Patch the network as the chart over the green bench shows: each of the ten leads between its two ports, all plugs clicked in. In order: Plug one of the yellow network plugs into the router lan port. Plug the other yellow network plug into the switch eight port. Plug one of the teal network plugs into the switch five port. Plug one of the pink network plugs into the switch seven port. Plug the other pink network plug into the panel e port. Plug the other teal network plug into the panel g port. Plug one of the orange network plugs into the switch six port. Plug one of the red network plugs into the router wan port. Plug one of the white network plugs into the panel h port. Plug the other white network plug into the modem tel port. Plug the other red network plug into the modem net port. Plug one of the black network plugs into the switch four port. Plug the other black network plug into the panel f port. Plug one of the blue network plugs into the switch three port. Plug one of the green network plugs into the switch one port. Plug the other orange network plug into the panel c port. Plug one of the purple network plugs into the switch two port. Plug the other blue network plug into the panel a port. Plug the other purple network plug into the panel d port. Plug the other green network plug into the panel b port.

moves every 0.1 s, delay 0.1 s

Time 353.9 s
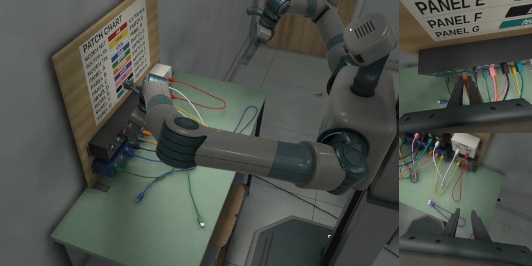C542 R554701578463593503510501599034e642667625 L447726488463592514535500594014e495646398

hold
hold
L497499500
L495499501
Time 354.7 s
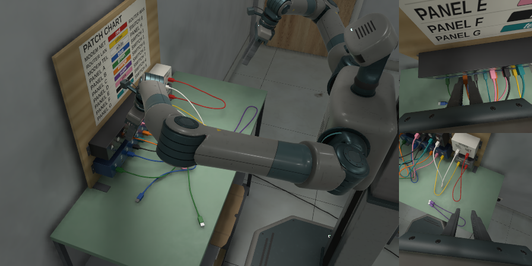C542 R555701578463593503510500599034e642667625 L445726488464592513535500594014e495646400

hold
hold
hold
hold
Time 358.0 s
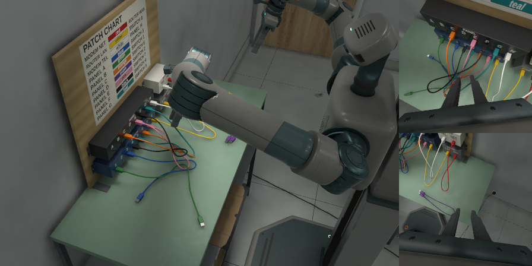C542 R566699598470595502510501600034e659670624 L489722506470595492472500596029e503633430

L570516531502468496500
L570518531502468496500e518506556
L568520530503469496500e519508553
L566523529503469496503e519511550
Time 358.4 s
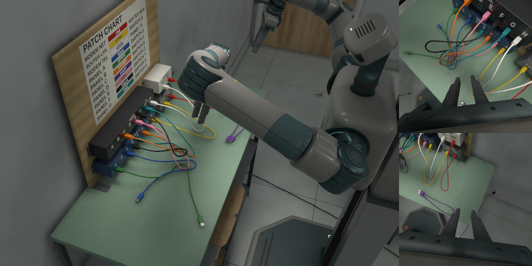C542 R567699598470595503510500599034e659670624 L511728516478596484440500580032e509634448

L562531527504469496500
L558539525504470497500
L551545522504473497500
L543545519503478498500
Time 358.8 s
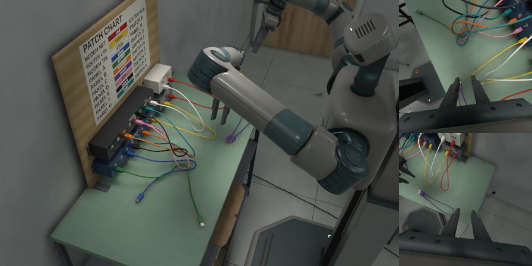C542 R567699598470595503510500599034e659670624 L530740524487597482417500556035e514640463

L532537513502484499500
L522526509502490499500
L513515504
L506507502
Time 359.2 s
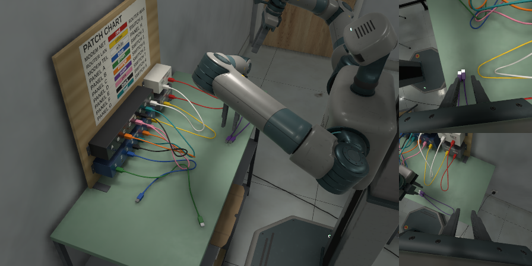C542 R567699598470595503510500599034e659670624 L539750528491598482410500543035e516646469

hold
hold
L501500499
hold
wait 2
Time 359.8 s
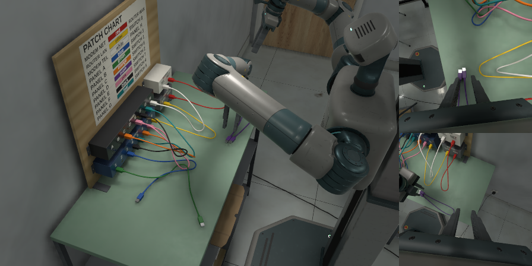C542 R566699598470595503510500599034e659670624 L540751529491598482410500543035e516647470

hold
R500499498
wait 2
R501498498 L503501502500501500496
R501498498 L506503507500502500483
L511506515500503500500
L513510520500504500495
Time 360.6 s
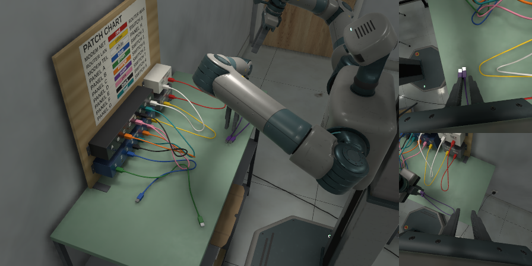C542 R566699598470595503510500599034e658670624 L541752530491598482410500544018e518648472

L513514518500505500500
L509518513
L505521505e502522510
L501521500e495526502
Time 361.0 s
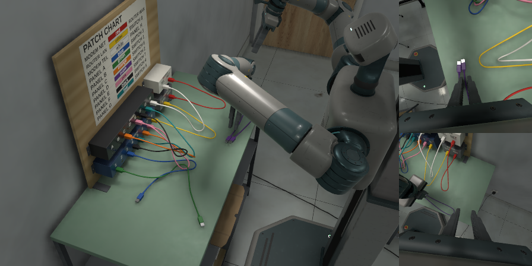C542 R567699598470595503510501599034e658670624 L544757536491598482412500548013e521654477

L500517497e494523500
L500512497e496517500
hold
hold
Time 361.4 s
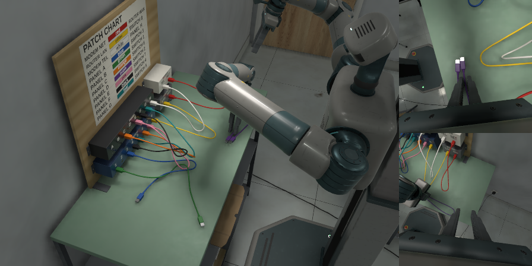C542 R566699598470595503510500599034e658670624 L544762535491598482412500548013e519659477

hold
L500500499
L500500499501500500487
hold
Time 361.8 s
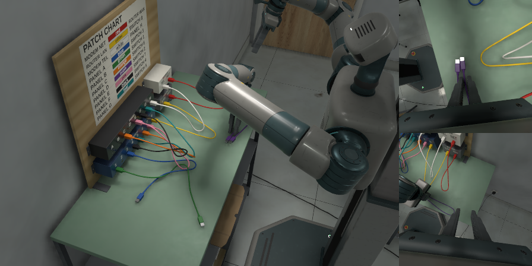C542 R566699598470595503510500599034e658670624 L544763535490598482412500548004e519660477

hold
hold
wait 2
L498498500500501500500
L494497502500503500500
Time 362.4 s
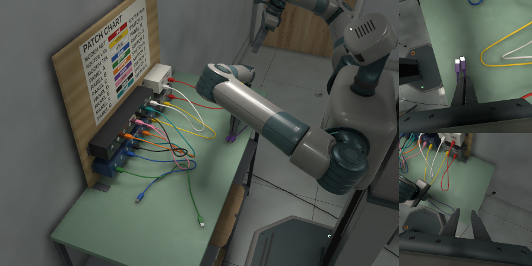C542 R566699598470595503510500599034e658670624 L544763535490598483413500549004e519660477

L489497505500506501500
L485498507500509501500
L485499507500509500500
L488500506500508500526
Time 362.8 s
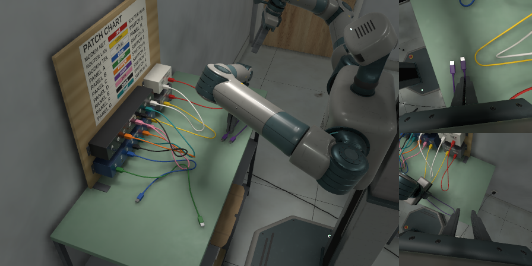C542 R566699598470595503510500599034e658670624 L540762538489598483417500555004e519660477

L492500503
L496500501
hold
hold
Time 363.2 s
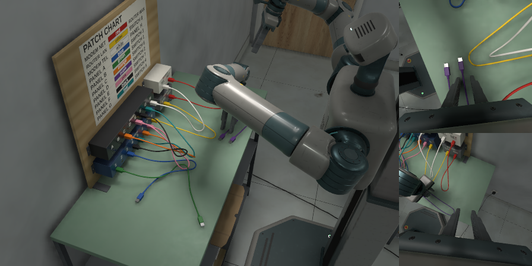C542 R566699598470595503510500599034e658670624 L538763539488598484419500559030e518661477

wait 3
L501498497
L501498494
L499498490500499501500
L497498487499499501500
L494498485498499501500
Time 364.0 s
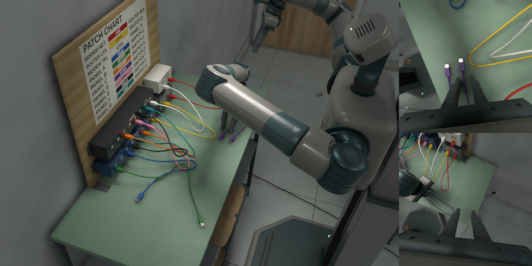C542 R566699598470595503510500599034e658670624 L537762537488598484419499559030e517660475

L492499484498500501500
L491499483498500501500
L490499483498500502500
L492499486498500502500
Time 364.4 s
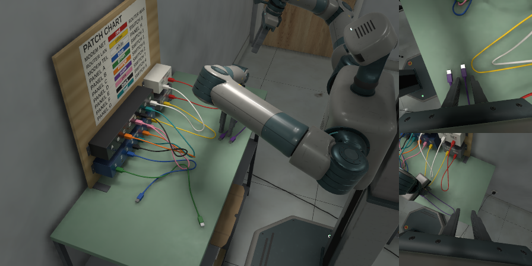C542 R566699598470595503510500599034e658670624 L535762532487597482419500558030e515659473

L494500489
hold
L499500496499500500500
L500499498
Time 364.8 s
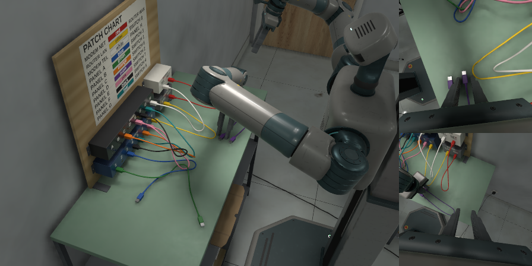C542 R566699598470595503510500599034e658670624 L533762529485597480419499558030e515658472

hold
hold
L501499499500500500470
hold
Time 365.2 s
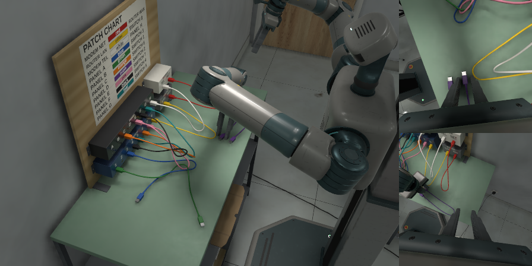C542 R566699598470595503510500599034e658670624 L532762529485597480419500558030e515659472

hold
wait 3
L501496499
L501492499
L500486495500499500500
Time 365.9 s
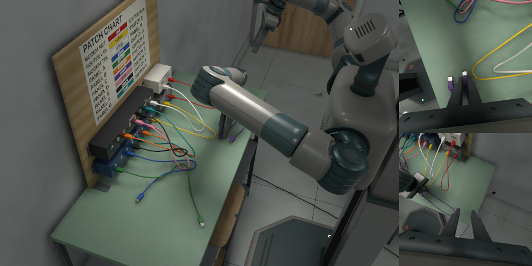C542 R566699598470595503510500599034e658670624 L533762529485597480419500558014e515658472

L498482487
L494481474500497500500
L490482460500497500500
L486484451500496500500
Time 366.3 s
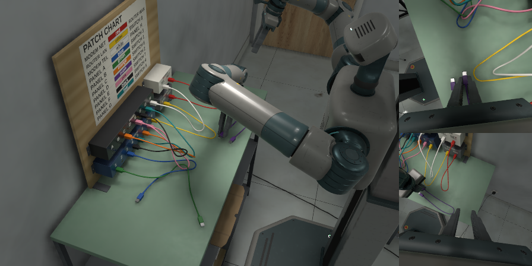C542 R566699598469595503510501599034e658670624 L532757525486597480418500557014e512653466

L484487445500496500500e479481455
L483491443e480484454
L483494442499497500500e481486452
L483496441e482489451
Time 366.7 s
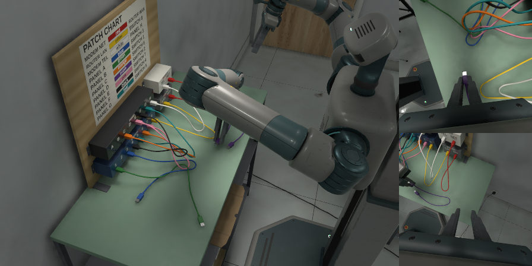C542 R566698598470595503510501599034e659670624 L526753508486597480416499554014e504647451

L483497441e483492449
L482497441500498500500e485492447
L482498441e487493446
L482498444500500500500e490494448
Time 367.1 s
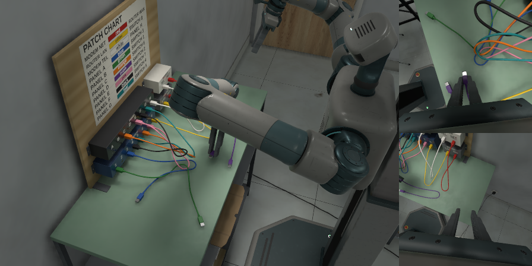C542 R566699598470595503510501599034e659670624 L519753489486597479415499552014e499644433

L482498446499502500500e492495449
L481498450499505500500e494497451
L480499453499506500500e495499452
L480499456500508500500e497499452
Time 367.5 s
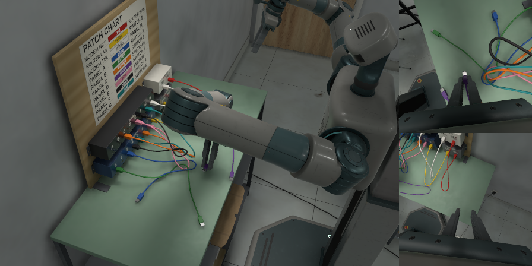C542 R566699598469595503510501599034e659670624 L513752473486597480416499555014e496642416

L482499459500508500500e499499456
L486499466500507500500e500500463
L490499475e501500475
L494499485
